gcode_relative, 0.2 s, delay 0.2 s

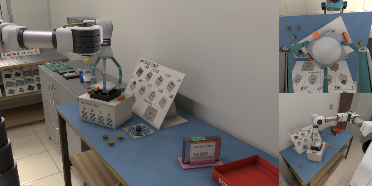R 541 -146 1012, 0 0 -100, 53 85 0, 131, tips 0 -72 200, 60 35 200, -64 37 200. Base. Camera -35 -1371 1463, 50 79 -35, 85 -53 1

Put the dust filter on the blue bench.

G91 G1 X-2.0 Y6.3 Z13.2 A-0.3 B-0.3 C-1.0 S116.6
